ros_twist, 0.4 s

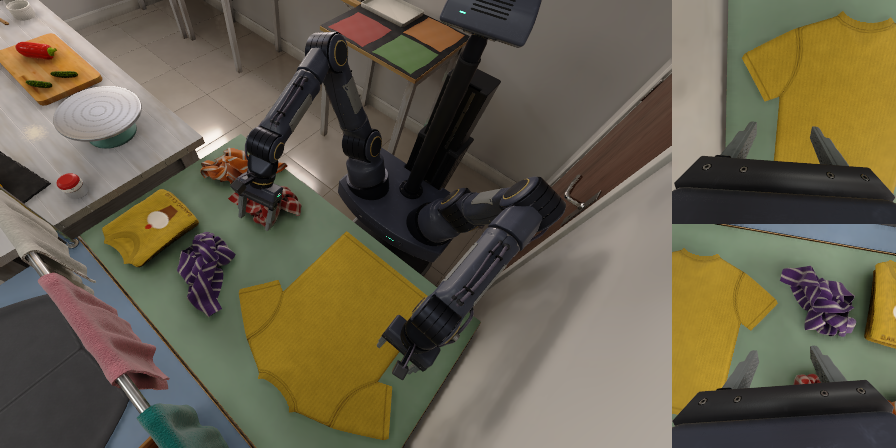R 530 -212 986, 39 9 -91, 27 -96 2, 74. L 547 290 946, 17 0 -99, 0 -100 0, 77. Base. Camera 770 219 1747, -43 -29 -86, -65 75 7

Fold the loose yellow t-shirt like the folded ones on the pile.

right_twist: {linear: {x: -0.067, y: 0.163, z: -0.030}, angular: {x: 0.01, y: 0.02, z: 0.68}}
right_gripper: {position: 0.068}
left_twist: {linear: {x: 0.048, y: 0.032, z: -0.029}, angular: {x: -0.01, y: -0.14, z: 0.00}}
left_gripper: {position: 0.071}
cmd_vel: {linear: {x: 0.000, y: 0.000}, angular: {z: 0.000}}
